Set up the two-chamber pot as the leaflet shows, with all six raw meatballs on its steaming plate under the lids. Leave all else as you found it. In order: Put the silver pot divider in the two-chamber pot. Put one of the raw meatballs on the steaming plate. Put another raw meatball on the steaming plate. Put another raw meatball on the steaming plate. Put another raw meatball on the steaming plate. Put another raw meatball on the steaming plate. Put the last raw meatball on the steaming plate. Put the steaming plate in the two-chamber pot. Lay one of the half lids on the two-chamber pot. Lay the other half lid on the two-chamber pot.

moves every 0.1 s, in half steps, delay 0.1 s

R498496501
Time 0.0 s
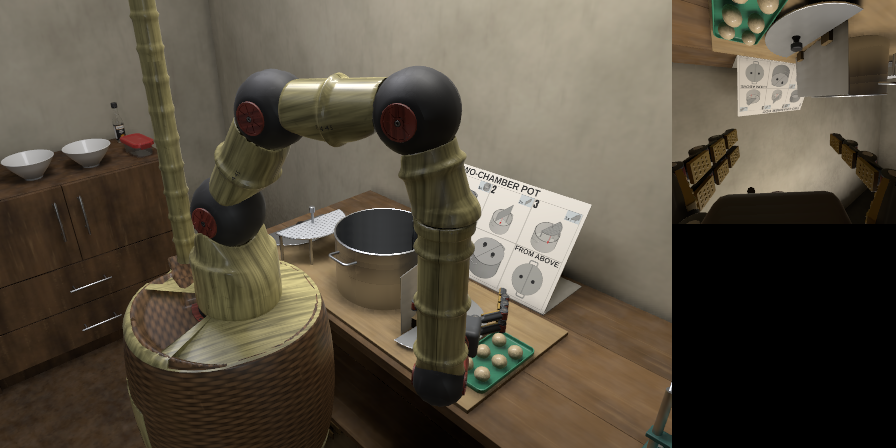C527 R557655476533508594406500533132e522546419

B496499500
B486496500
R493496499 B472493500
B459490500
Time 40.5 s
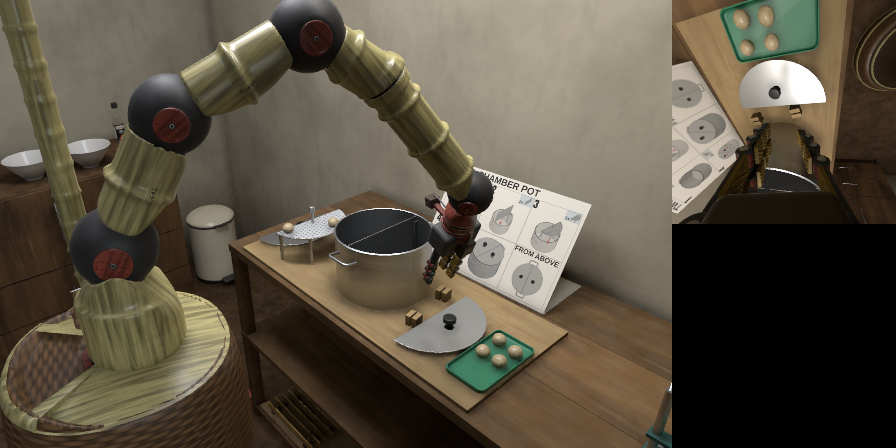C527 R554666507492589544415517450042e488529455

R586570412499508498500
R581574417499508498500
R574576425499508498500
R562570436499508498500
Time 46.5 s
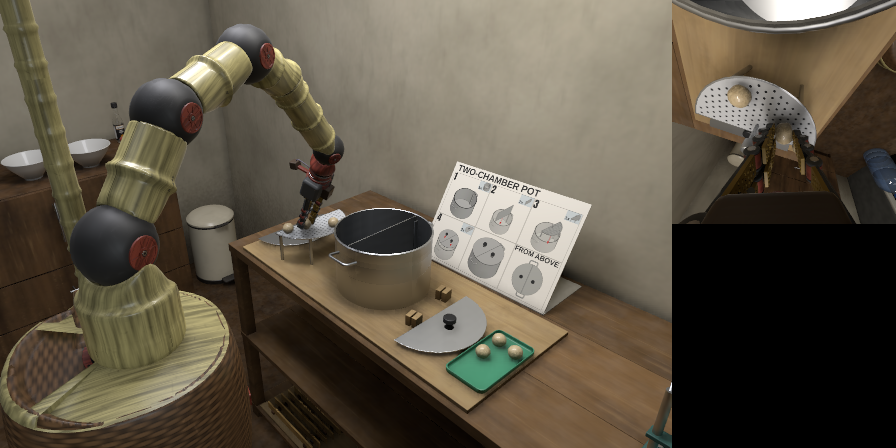C527 R471681607472590534450517415027e454544514

hold
hold
hold
R499498498
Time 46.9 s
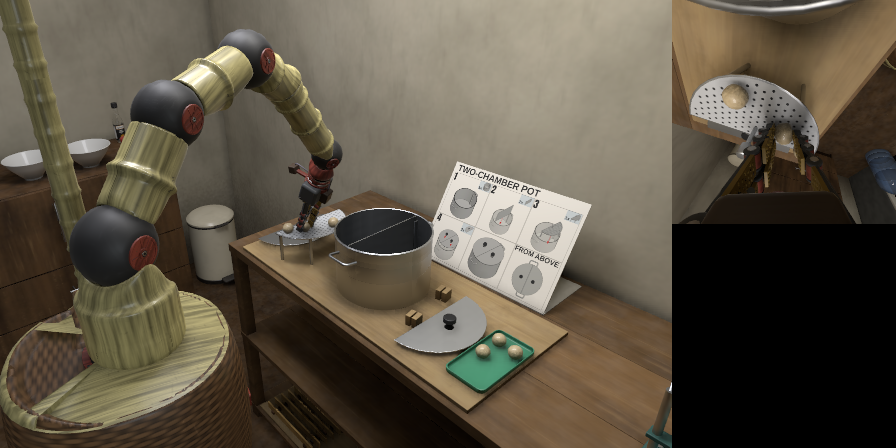C527 R470683608472590535450517415027e454546516

hold
R500498496
hold
R500496496
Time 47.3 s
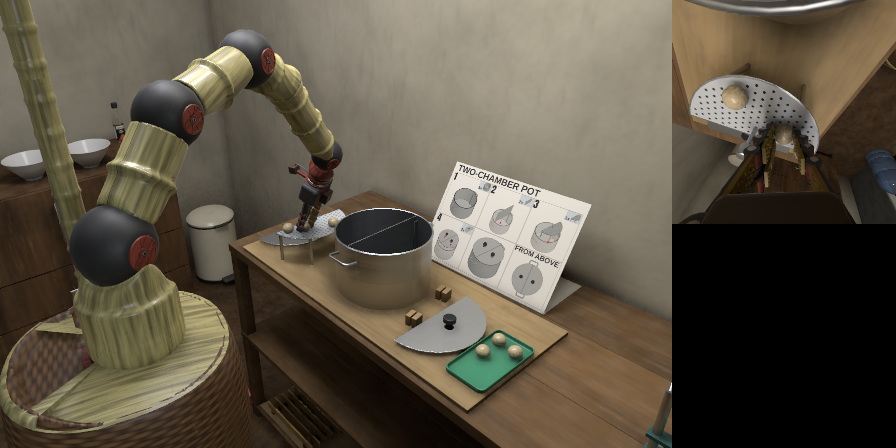C527 R470683608472590535450517415027e454546516

hold
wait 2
R498498496500500500514
hold
hold
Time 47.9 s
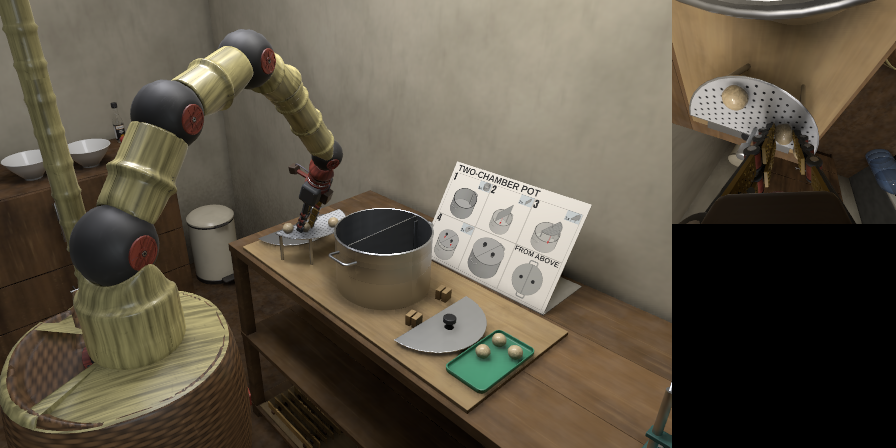C527 R470683607472590535450517415027e454546516

hold
hold
hold
R500492496
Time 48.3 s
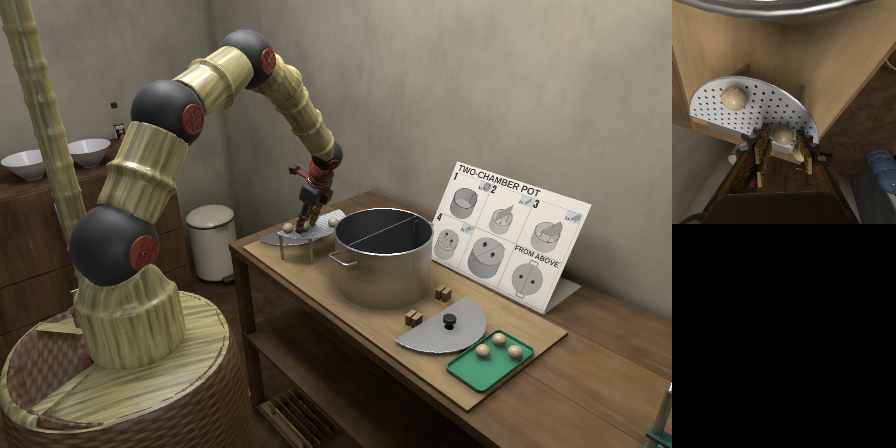C527 R470683607472590535450517415041e454546516

R506476490
R515454481
R527434469
R538424456500504500500
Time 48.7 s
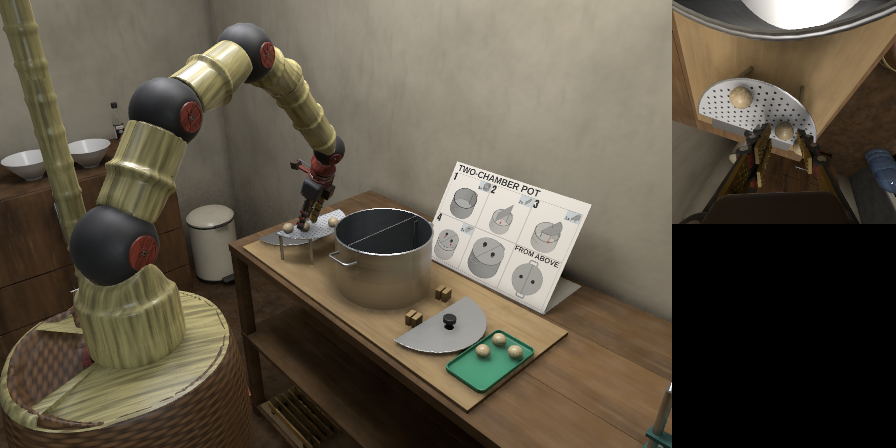C527 R473677605473590535450518415041e454543514

R556416443500506500500
R572414428500506500500
R583424416498506501500
R591440410498506501500
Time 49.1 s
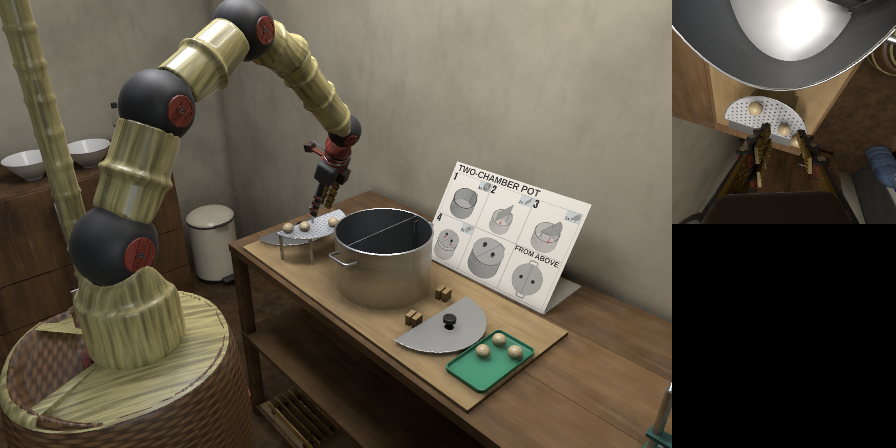C527 R485660592474589537446518418041e456531502

R596462405498506501500
R599478403498506501500
R600490401497506499500
R600496401499506498500
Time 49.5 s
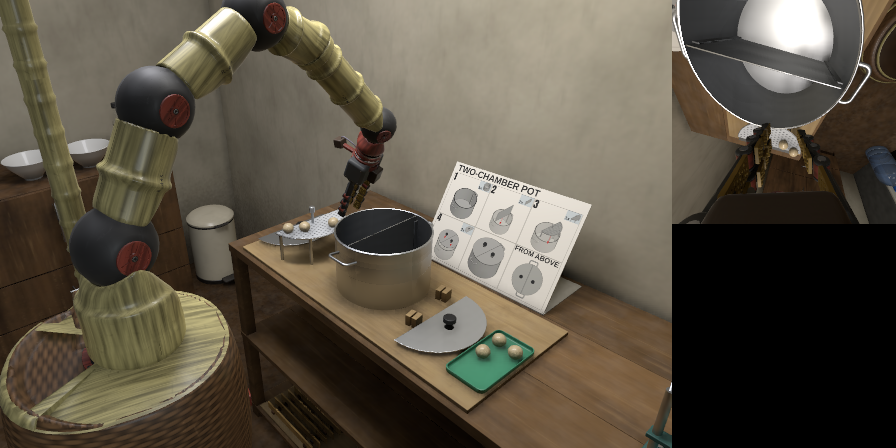C527 R506653573475589538442518420041e463525489

R599498399500506500500
R601498398498506501500
R602500400497506499500
R601504403499506498500
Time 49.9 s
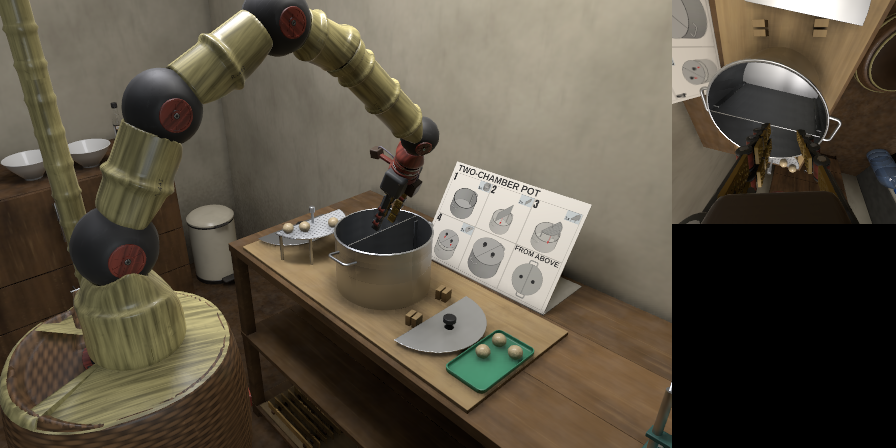C527 R527653552477589539439518423041e473525479

R598510402499506498500
R600516401499506498500
R599524403497506499500
R597532404498508501500
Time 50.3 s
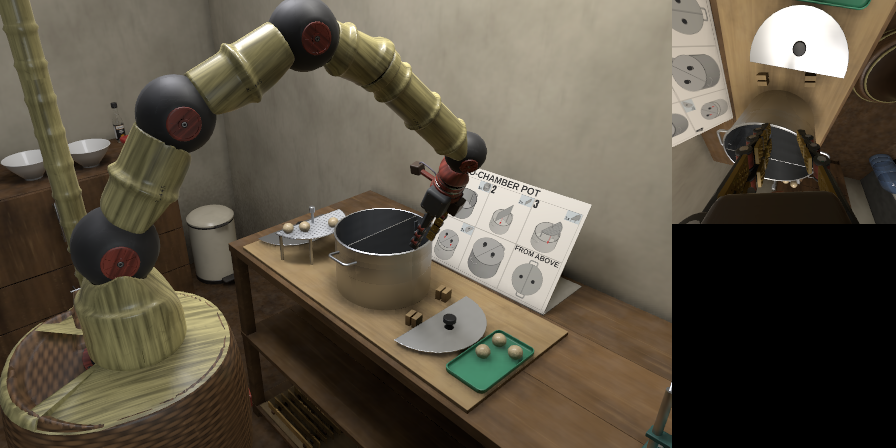C527 R548656531479589540436518426041e484529469

R597542407499508498500
R592548407499508498500
R589556411499506498500
R589562413499506498500
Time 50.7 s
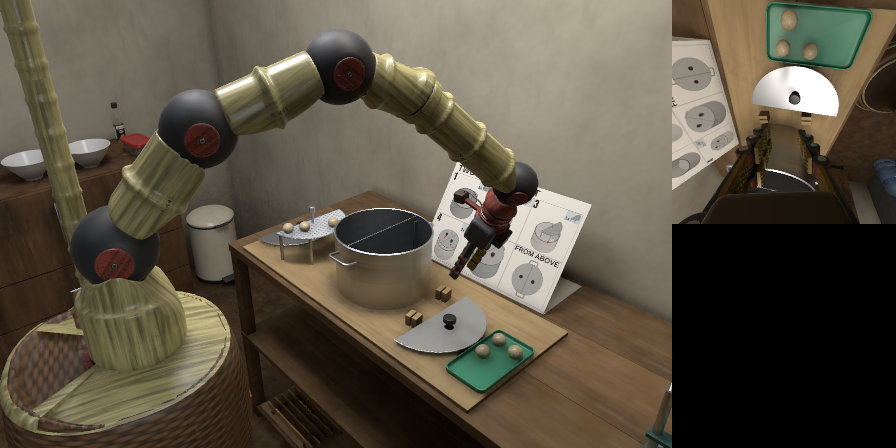C527 R568666512480589540432517429041e497540460

R586572417499508498500
R580578422501508497500
R572580430501506497500
R563574437499506498500
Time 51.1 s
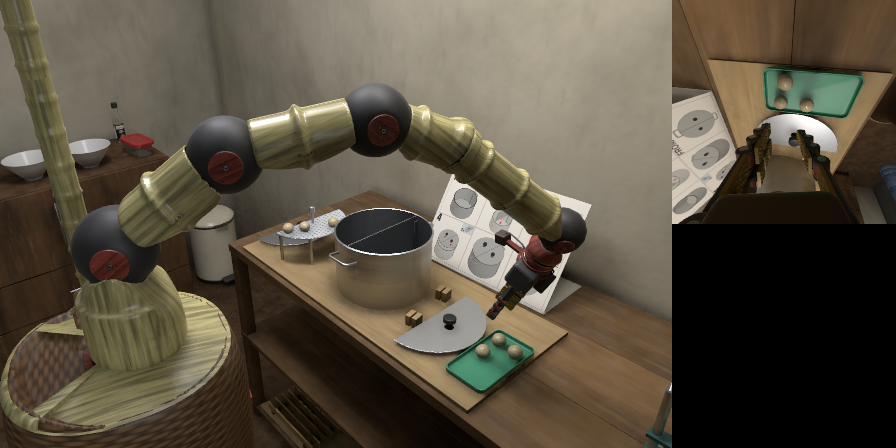C527 R586682494482589541429517432041e510558451

R547560452498506496500
R531542469
R513520487
R502504499499502498500
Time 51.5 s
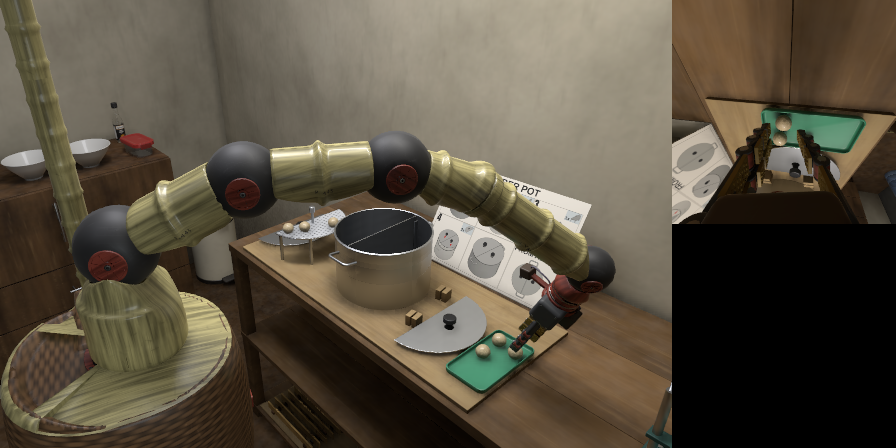C527 R596694484484590541427517434041e517575446

hold
hold
hold
hold
R496496502
